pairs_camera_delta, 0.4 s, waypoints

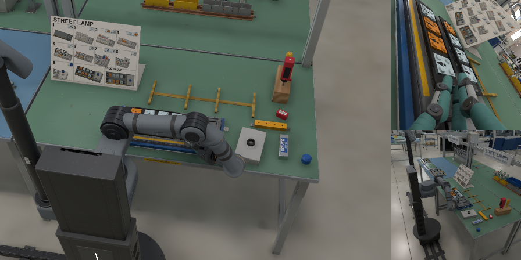R -47 12 1811, -65 -41 64, -12 -77 -62, 11. Base. Camera 1453, 3 -65 -76

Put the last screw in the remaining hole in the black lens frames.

position x=+5 y=+1 z=-5 rotation rx=-0.1 ry=+0.0 rz=+0.0 grip=+15 | base forward=+0 left=+0 turn_left=+0.0
